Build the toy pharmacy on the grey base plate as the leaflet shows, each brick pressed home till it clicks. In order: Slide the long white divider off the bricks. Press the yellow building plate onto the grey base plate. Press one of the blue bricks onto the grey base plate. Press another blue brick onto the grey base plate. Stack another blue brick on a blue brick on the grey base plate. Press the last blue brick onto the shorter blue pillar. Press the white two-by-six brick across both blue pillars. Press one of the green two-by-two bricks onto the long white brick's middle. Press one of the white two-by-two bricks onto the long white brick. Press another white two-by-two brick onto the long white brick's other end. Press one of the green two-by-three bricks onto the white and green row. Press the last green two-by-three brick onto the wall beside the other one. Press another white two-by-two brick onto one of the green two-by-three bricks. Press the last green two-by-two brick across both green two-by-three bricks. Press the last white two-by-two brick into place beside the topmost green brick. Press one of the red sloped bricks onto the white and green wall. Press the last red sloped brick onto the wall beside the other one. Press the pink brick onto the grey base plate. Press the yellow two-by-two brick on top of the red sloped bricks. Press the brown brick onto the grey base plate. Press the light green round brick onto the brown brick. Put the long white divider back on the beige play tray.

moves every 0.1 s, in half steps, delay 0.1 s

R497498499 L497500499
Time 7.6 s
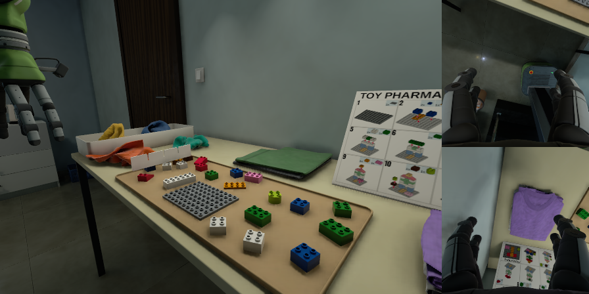C513 R613509286500600500414500550126t518426647i518574647m482574647r482426647e546457248 L407514349500600500587500450126t518574647i518426647m482426647r482574647e395474276

B502502499
B506508495
R496496499 B513516490
B520525485
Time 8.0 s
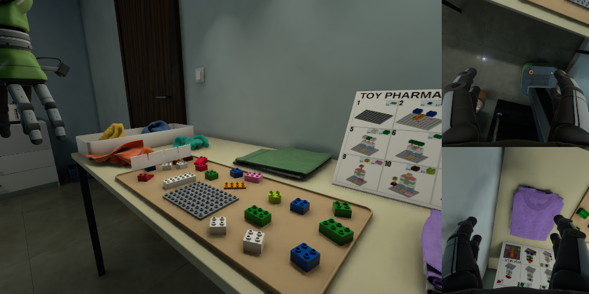C513 R613509285499600500414499551126t518426647i518574647m482574647r482426647e545457250 L408514352500600500586501449126t518574647i518426647m482426647r482574647e394474280

B526532481
B532539477
B536544473
B540549470
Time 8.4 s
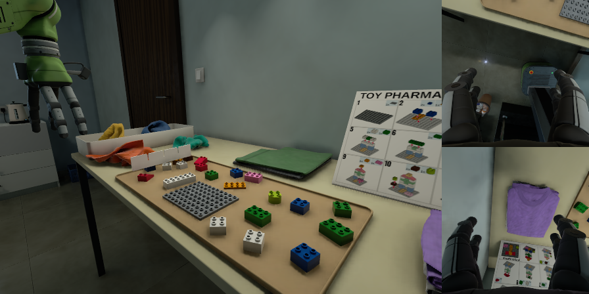C513 R609509293500600500418500557126t518426647i518574647m482574647r482426647e540457262 L409514373500600500582500443126t518574647i518426647m482426647r482574647e391474301

B543552467
B545553466
B546554466
B545554467
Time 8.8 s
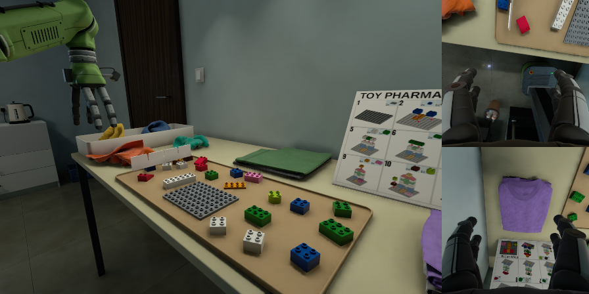C513 R606509302500600500424500565126t518426647i518574647m482574647r482426647e534457277 L415514400500600500576500436126t518574647i518426647m482426647r482574647e390474331

B544553468
B541550469
B538546472
B533540475
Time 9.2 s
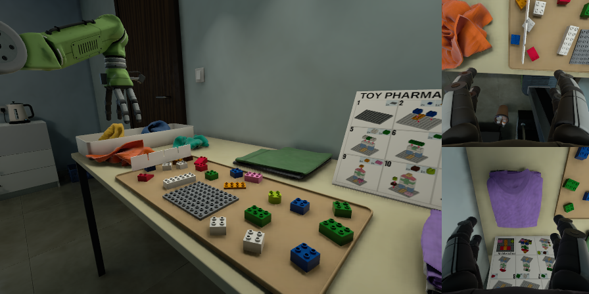C513 R604509312500600500430500571126t518426647i518574647m482574647r482426647e530457293 L422515427500600500570500429126t518574647i518426647m482426647r482574647e391474359

B528534479
B522527483
B516520488
B509512493
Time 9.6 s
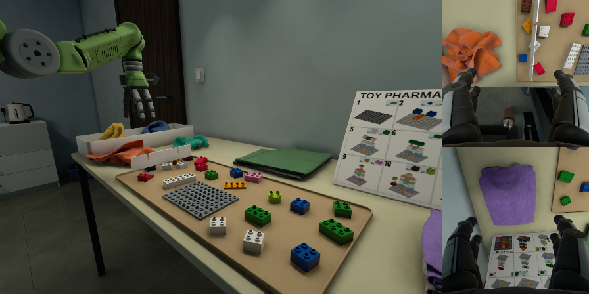C513 R603509317500600500433500575126t518426647i518574647m482574647r482426647e528457302 L427515441500600500567500425126t518574647i518426647m482426647r482574647e393474375

hold
hold
hold
hold
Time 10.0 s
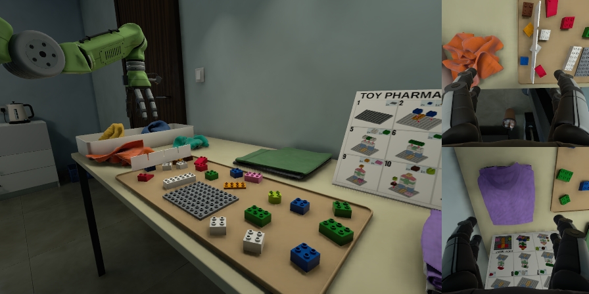C513 R603509316500600500434500575126t518426647i518574647m482574647r482426647e528457302 L428514442500600500566500425126t518574647i518426647m482426647r482574647e393474376

hold
hold
hold
hold
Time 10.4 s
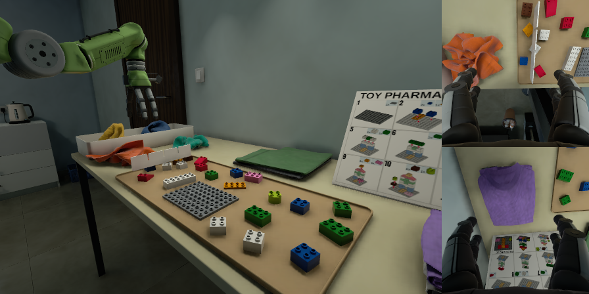C513 R603509317500600500434500575126t518426647i518574647m482574647r482426647e528457303 L428514442500600500566500425126t518574647i518426647m482426647r482574647e393474377

hold
hold
hold
hold
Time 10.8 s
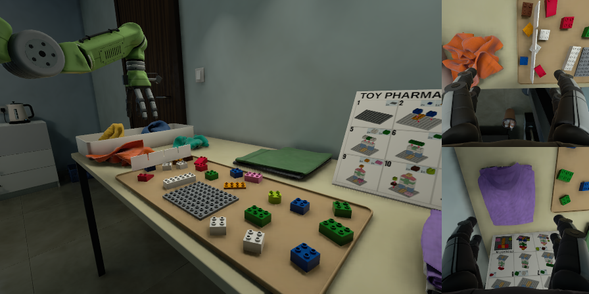C513 R603509317500600500434500575126t518426647i518574647m482574647r482426647e528457303 L428514442500600500566500425126t518574647i518426647m482426647r482574647e393474377

hold
hold
hold
hold
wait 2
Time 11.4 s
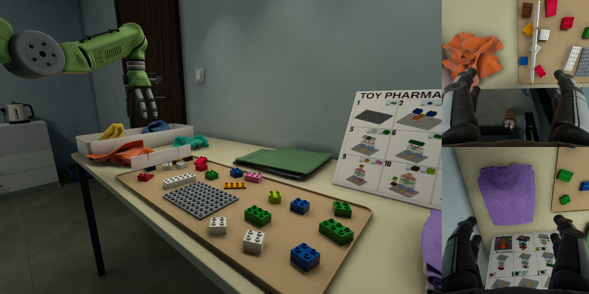C513 R603509317500600500434500575126t518426647i518574647m482574647r482426647e528457303 L428514442500600500566500425126t518574647i518426647m482426647r482574647e393474377

hold
R489500506500502500500t500502500i500499500m500499500r500501500 L500502500t500498500i500502500m500502500r500498500
R481504511500504500500t500507500i500493500m500493500r500507500 L502506499t500493500i500507500m500507500r500493500
R467510522500506500500t500512500i500488500m500488500r500512500 L503508498t500488500i500512500m500512500r500488500
R454516532500508500500t500511500i500489500m500489500r500511500 L503508498t500489500i500511500m500511500r500489500
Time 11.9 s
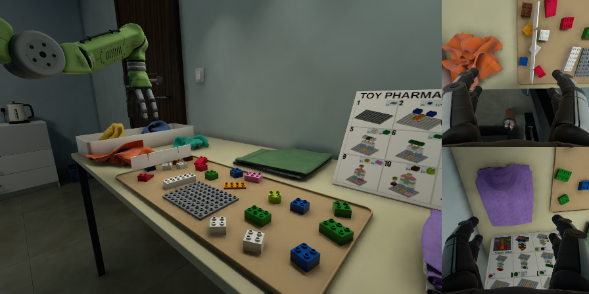C513 R600510319500600500436500577116t518434647i518566647m482566647r482434647e526461304 L429515442500600500566500425116t518566647i518434647m482434647r482566647e394475377

R440524544500512500500t500508499i500490499m500490499r500510499 L506510498t500492500i500511500m500511500r500489500
R431528551500514500500t500505500i500489500m500489500r500511500 L509512496500498500500t500494500i500511500m500511500r500489500
R424530556500516500500t500505500i500489500m500489500r500511500 L512518496t500495500i500511500m500511500r500489500
R421530558500516500500t500506500i500488500m500488500r500512500 L514522495t500495500i500511500m500511500r500489500
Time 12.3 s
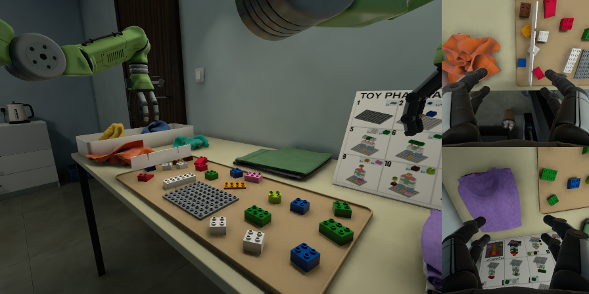C513 R587516329501600500443500582093t518443647i518552647m482552647r482448647e516475308 L431518441499600500567500426092t518556647i518448647m482448647r482552647e394476377

R421532558498518501500t500507500i500489496m500489496r500511496 L516522495t500493500i500511500m500511500r500489500
R423532557500518503500t500508500i500489491m500489491r500512491 L517522493502498499500t500492500i500511500m500511500r500489500
R424532559501516502500t500509500i500487485m500487485r500513485 L520526493t500491500i500511500m500511500r500489500
R422532560501516502500t500509496i500489488m500489488r500511488 L524530492500498500500t500491500i500512500m500512500r500488500
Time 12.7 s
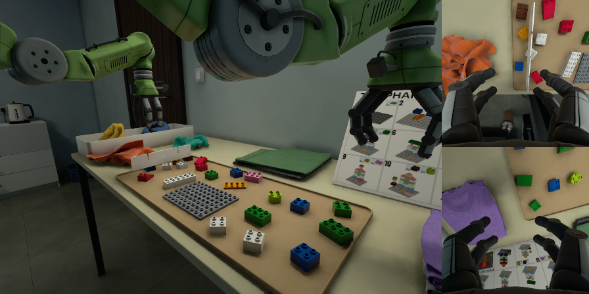C513 R571523342500600500454500589066t518453647i518536638m482536638r482465638e504485312 L435523440500600500568501426070t518547647i518461647m482461647r482539647e395479376

R421532558501516502500t500509492i500491493m500491493r500509493 L526532491499498498500t500491500i500512500m500512500r500488500
R421532558500516500500t500509489i500497498m500497498r500503498 L526534491499496498500t500491500i500512500m500512500r500488500
R423532557500516500500t500511488i500497499m500497499r500503499 L524532492t500488500i500511500m500511500r500489500
R424532559501518502500t500510492 L520532493502498499500t500488500i500506500m500506500r500494500
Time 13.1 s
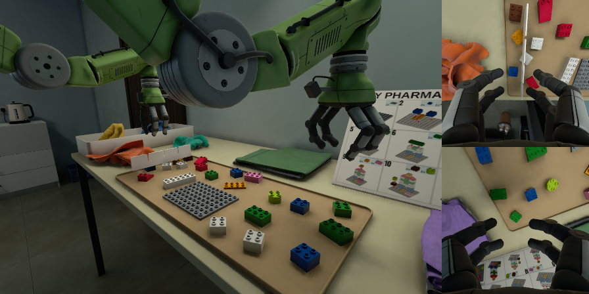C513 R555530354501600500465501594045t518467635i518528631m482528631r482472631e493492315 L441530439500600499569500428043t518534647i518475647m482475647r482525647e396481377

R424532559501518502500t500506499i500496499m500496499r500504499 L517534493t500487500i500504500m500504500r500496500
R424532559500516500500t500504502i500485494m500485494r500515494 L515534494502498499500t500495499i500508498m500508498r500492498
R423534557500516500500t500495501i500500501m500500501r500500501 L515534494t500487495i500521492m500521492r500479492
R423532557501516502500t500501498i500504502m500504502r500496502 L514532495t500496499i500503499m500503499r500497499
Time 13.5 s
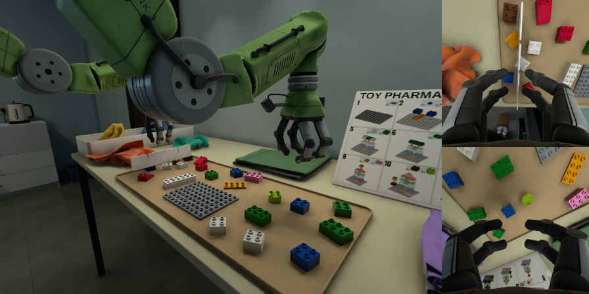C513 R540537367501600499477501597031t518472633i518519628m482519628r482481628e484496318 L444538438500600500570500429019t518521645i518486644m482486644r482514644e397484377

R423532557501518502500t500502497e480508507 L506530495t500500501i500493502m500493502r500507502e504518502
R423532557503518500500t500503498e468510514 L500526497i500488504m500488504r500512504
R424530559502516499500 L499522498
R424530556502516499500 L499522498
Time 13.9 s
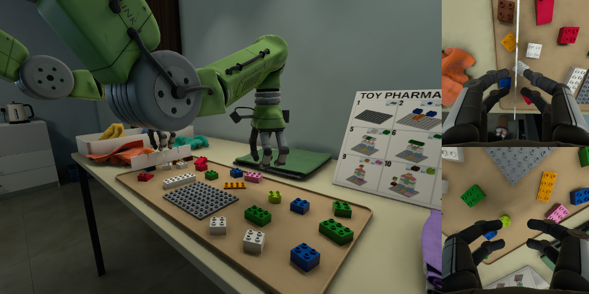C513 R524544379500600499489501599037t518473631i518526631m482526631r482474631e477498320 L445544437500600500570500429025t518521646i518480646m482480646r482520646e397487377

R429530552501516502500 L499520498
R436530547501514502500 L499518498
R450526540503512500500 L500512497500500500500
R460526527503508500500 L500508497
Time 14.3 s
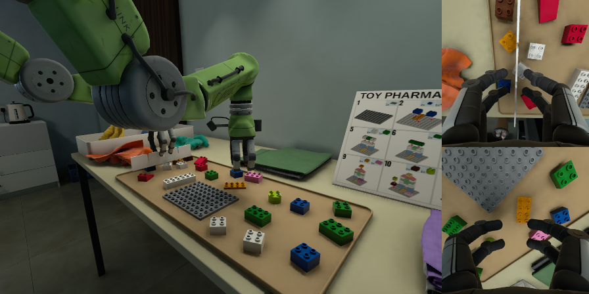C513 R511550390500600499499501600037t518473631i518526631m482526631r482474631e472498324 L445548437500600500570500429026t518521646i518479647m482479647r482521647e397488377

R476522515501506502500 L499506498
R489516506 L499506498
hold
hold
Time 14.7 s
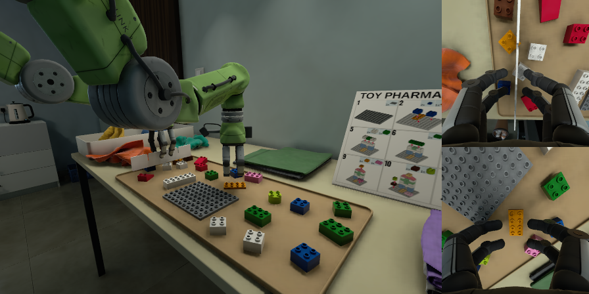C513 R507554392500600500502500600037t518473631i518526631m482526631r482474631e471498324 L445549437500600500570500429026t518521646i518479647m482479647r482521647e397489377

R500498497502500499500
hold
hold
hold
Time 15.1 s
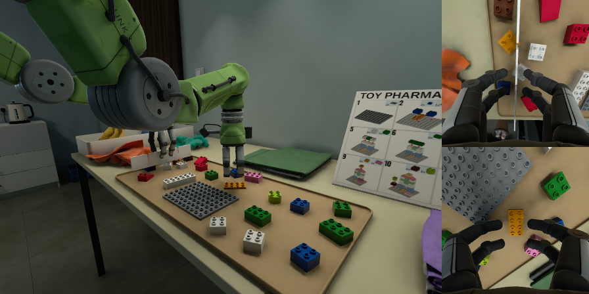C513 R508554392500600500502500600037t518473631i518526631m482526631r482474631e471498324 L445549437500600500570500429026t518521646i518479647m482479647r482521647e397489377

hold
hold
R499498496 L499498496
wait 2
L499498498
hold
Lt500496500i500505500m500505500r500495500
L500498497
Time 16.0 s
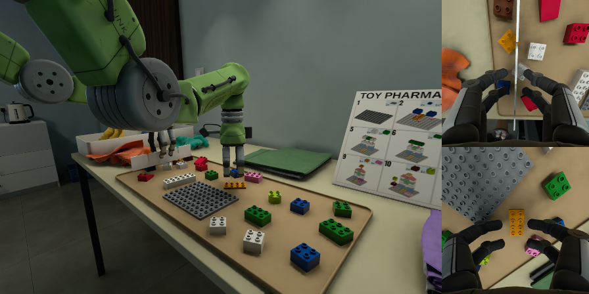C513 R508554392500600500502500600037t518473631i518526631m482526631r482474631e471498324 L445549437500600500570500429025t518521646i518479647m482479647r482521647e397489376

Lt500496500i500505500m500505500r500495500
Lt500496500i500505500m500505500r500495500
Lt500496500i500505500m500505500r500495500
Lt500496500i500505500m500505500r500495500
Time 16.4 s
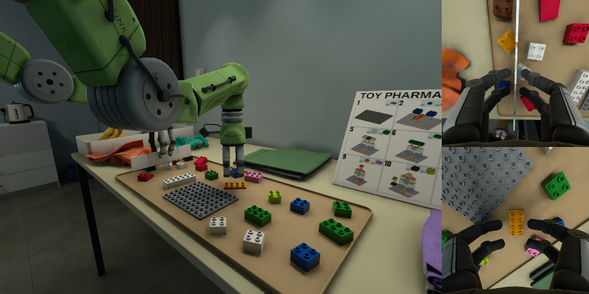C513 R508554392500600500502500600037t518473631i518526631m482526631r482474631e471498324 L446549437500600500570500429013t518515646i518486647m482486647r482514647e397489376

Lt500496500i500505500m500505500r500495500
Lt500496500i500505500m500505500r500495500
Lt500496500i500505500m500505500r500495500
Lt500496500i500505500m500505500r500495500
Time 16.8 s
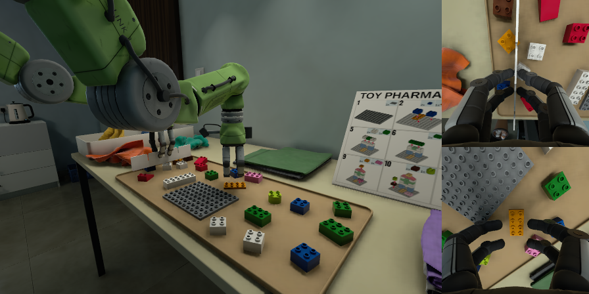C513 R508554392500600500502500600037t518473631i518526631m482526631r482474631e471498324 L446549437500600500570500429002t518510646i518491647m482491647r482509647e397489376

Lt500495500m500501499r500499499
Lt500496498i500508496m500508496r500492496
Lt500492495i500515492m500516492r500484492
Lt500488493i500521488m500521489r500479489
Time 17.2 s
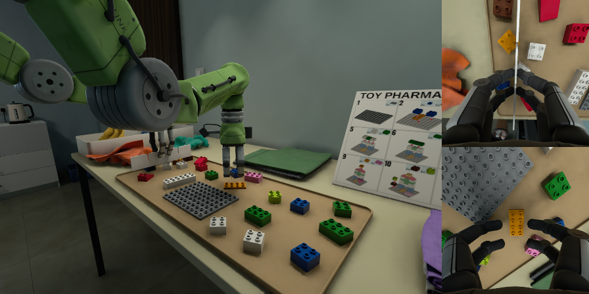C513 R507554392500600500502500600037t518473631i518526631m482526631r482474631e471498324 L446549437500600500570500429000t518508647i518493647m482493647r482507647e397489376

Li500519490
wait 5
L499496498
L499494498
L499492498
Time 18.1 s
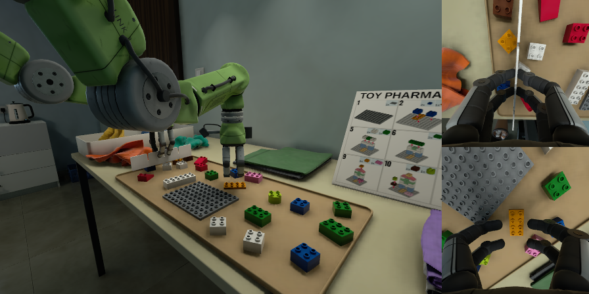C513 R508554392500600500502500600037t518473631i518526631m482526631r482474631e471498324 L445549437500600500570500429000t518508646i518494646m482493646r482507646e397489376

L500490497
L500490497
hold
L499496498
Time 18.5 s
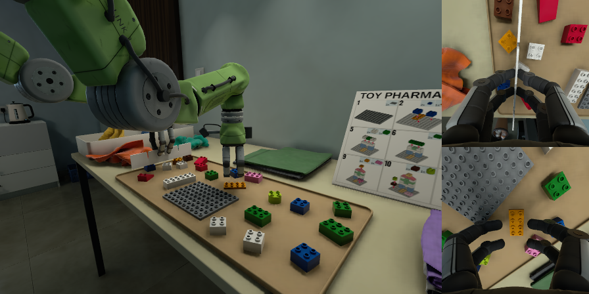C513 R507554392500600500502500600037t518473631i518526631m482526631r482474631e471498324 L446547437500600500570500429000t518508646i518494646m482493646r482507646e397488376

hold
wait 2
R501516502t500506500i500495500m500495500r500505500 L493496500
R504534502500502500500 L486496505
R503540500t500505500i500495500m500495500r500505500 L480496510500498500500
